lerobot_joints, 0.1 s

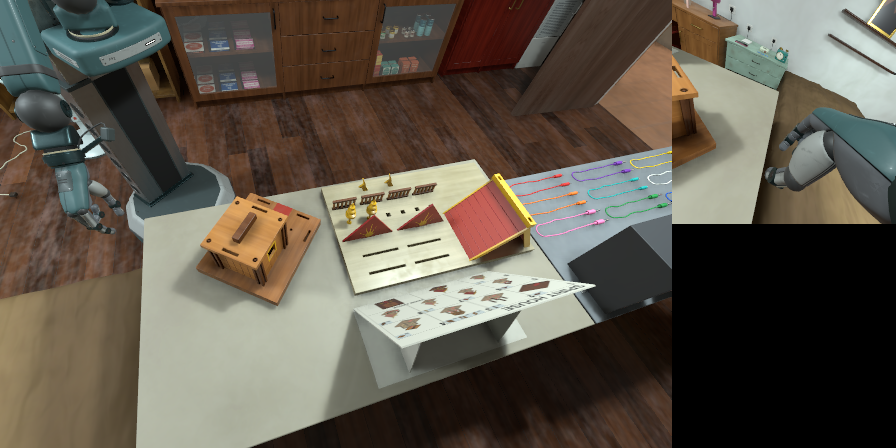R joints 37 42 95 3 24, 601 -369 985, 21 15 -97, 56 -83 0, 19, tips 15 23 124, 15 71 125, 6 43 74. Torso joints 706. Base. Camera 1185 -428 1588, -25 49 -84, 83 56 8
{"j1.pos": 36.7, "j2.pos": 42.1, "j3.pos": 94.9, "j4.pos": 3.5, "j5.pos": 24.0, "grip.pos": 19, "thumb_x.pos": 15.5, "thumb_y.pos": 23.3, "thumb_z.pos": 124.0, "index_x.pos": 14.9, "index_y.pos": 70.8, "index_z.pos": 125.3, "middle_x.pos": 6.3, "middle_y.pos": 43.0, "middle_z.pos": 74.2, "t1.pos": 706.3, "forward.pos": 0.0, "left.pos": 0.0, "turn_left.pos": 0.0}

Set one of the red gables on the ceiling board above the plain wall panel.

{"j1.pos": 36.8, "j2.pos": 42.2, "j3.pos": 94.8, "j4.pos": 3.5, "j5.pos": 23.8, "grip.pos": 19, "thumb_x.pos": 15.3, "thumb_y.pos": 23.6, "thumb_z.pos": 124.0, "index_x.pos": 14.8, "index_y.pos": 70.3, "index_z.pos": 125.3, "middle_x.pos": 6.3, "middle_y.pos": 43.2, "middle_z.pos": 74.5, "t1.pos": 706.3, "forward.pos": -0.2, "left.pos": 0.0, "turn_left.pos": 0.1}
